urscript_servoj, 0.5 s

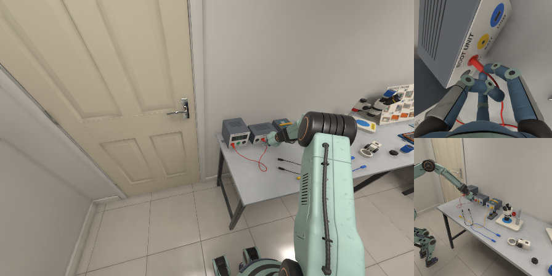R joints 35 52 77 65 26 92, 609 -346 813, 57 0 -82, -82 1 -57, 16, tips 0 27 101, 10 5 145, -9 5 145. Torso joints 247. Base. Camera 55 192 1498, 70 -16 -70, -22 -98 0
servoj([0.6022, 0.9089, 1.3522, 1.1275, 0.4495, 1.6081])
rq_move(226)
set_thumb([0.000, 0.027, 0.101])
set_index([0.010, 0.005, 0.145])
set_middle([-0.009, 0.005, 0.145])
set_torso([0.247])
set_base([0.000, 0.000, 0.0000])

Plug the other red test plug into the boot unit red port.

servoj([0.6058, 0.9014, 1.3681, 1.1481, 0.4487, 1.5827])
rq_move(222)
set_thumb([0.000, 0.027, 0.100])
set_index([0.012, 0.006, 0.145])
set_middle([-0.011, 0.006, 0.145])
